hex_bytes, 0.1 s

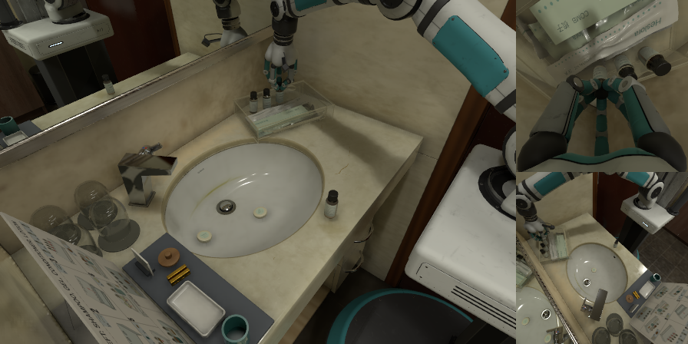R 53 529 1011, -6 99 11, -61 -12 78, 16, tips 0 -16 147, 15 -5 146, 9 13 147, -11 13 147, -16 -5 146. Base. Camera 1416, -2 68 74, 100 4 0

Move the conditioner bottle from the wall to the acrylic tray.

8007FB823800800800FDE800800800800800800800800800800800800800800800800800800
